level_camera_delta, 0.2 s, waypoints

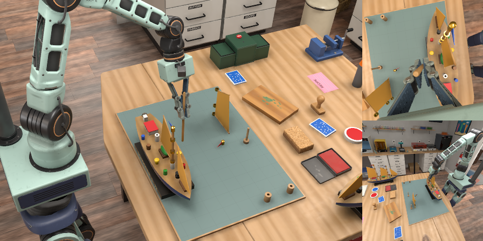R 35 999 1094, 18 94 -29, -86 1 -51, 6. Base. Camera 1254, 2 69 73, 100 -3 0

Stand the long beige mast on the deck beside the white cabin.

R452491517500514501494
